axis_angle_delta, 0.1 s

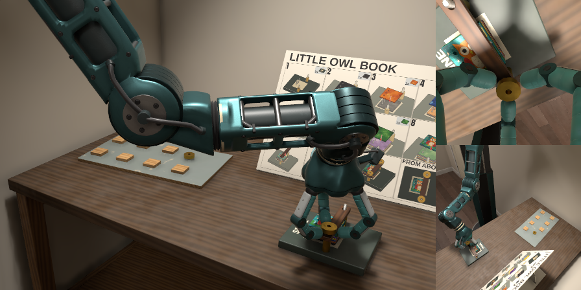R 470 -240 902, 4 -3 -100, -70 -72 -1, 31, tips 0 -24 136, 20 12 136, -21 12 136. Base. Camera -104 -585 1330, 63 68 -39, 74 -67 2

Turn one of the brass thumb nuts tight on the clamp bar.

position: 0.0 0.0 0.0; rotation: -0.04 0.02 1.00 27.4; gripper: 3.1; thumb: 0.0 0.0 0.0; index: 0.1 0.0 0.0; middle: 0.1 0.0 0.0
base: 0.0 0.0 0.0
